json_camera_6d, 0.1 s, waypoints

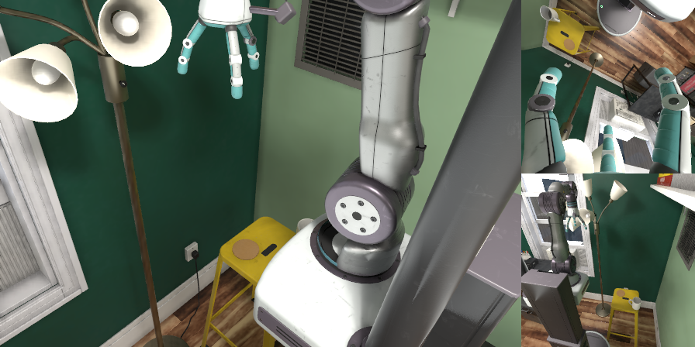R -56 -157 583, -6 80 59, -65 41 -63, 119, tips 0 -69 123, 59 34 123, -59 34 123. Camera 1653, 6 -81 -59
{"arm": {"position": [-0.056, -0.157, 0.583], "rotation": [0.753, 0.427, -0.501, -0.655, 0.413, -0.633], "gripper": 0.119, "thumb": [0.000, -0.069, 0.123], "index": [0.059, 0.034, 0.123], "middle": [-0.059, 0.034, 0.123]}}

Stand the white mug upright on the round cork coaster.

{"arm": {"position": [-0.058, -0.133, 0.600], "rotation": [0.753, 0.427, -0.500, -0.655, 0.413, -0.633], "gripper": 0.119, "thumb": [0.000, -0.069, 0.123], "index": [0.059, 0.034, 0.123], "middle": [-0.059, 0.034, 0.123]}}
